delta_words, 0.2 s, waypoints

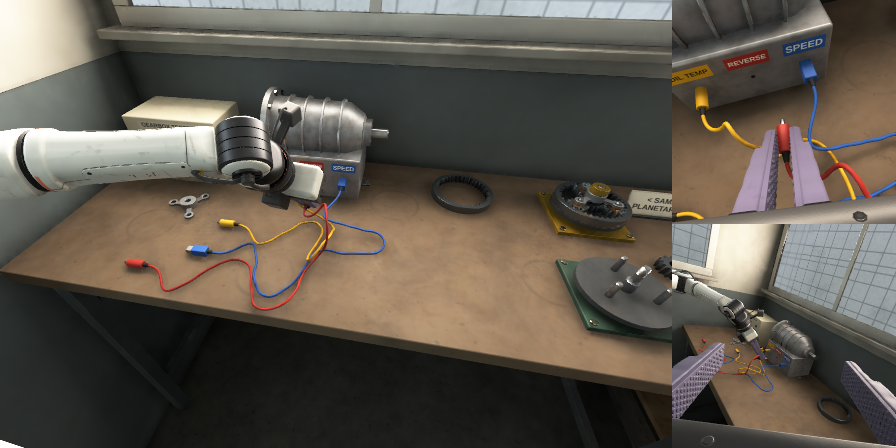R 394 90 49, -67 7 74, 73 -14 67, 128. L -56 374 488, 20 76 61, 95 0 -31, 13. Base. Head 18 42. Camera 1295, 0 67 74, 100 0 0

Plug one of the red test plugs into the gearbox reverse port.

R right 0 tipaway 0 L left 10 down 5 away 35 ccw 7 close 13 B500500500 E499500
